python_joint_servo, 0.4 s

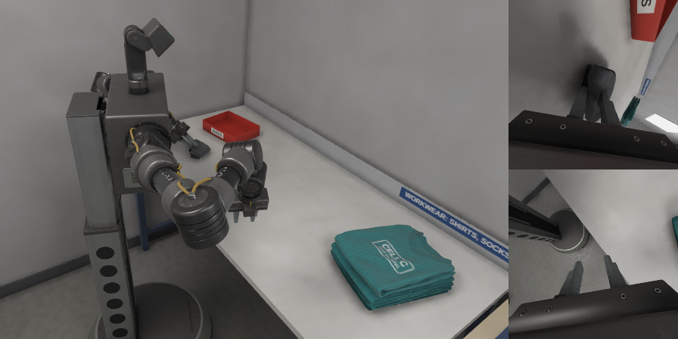R joints 128 77 -113 142 -72 24 73, 330 -341 271, 1 34 -94, 100 -5 0, 39. L joints 113 127 -145 107 -26 17 -51, 265 536 33, 68 -37 -63, 55 -30 78, 23. Torso joints 792. Base. Camera 99 -1268 1046, 22 82 -53, 97 -23 6
right.servo_j([2.241, 1.335, -1.975, 2.481, -1.262, 0.413, 1.275])
right.gripper.move(0.039)
left.servo_j([1.975, 2.220, -2.538, 1.863, -0.446, 0.289, -0.884])
left.gripper.move(0.023)
torso.move(0.792)
base.move(0.000, 0.000, 0.000)

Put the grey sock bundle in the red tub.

right.servo_j([2.240, 1.335, -1.976, 2.479, -1.262, 0.412, 1.273])
left.servo_j([1.803, 2.176, -2.384, 1.895, -0.516, 0.274, -0.860])
left.gripper.move(0.035)
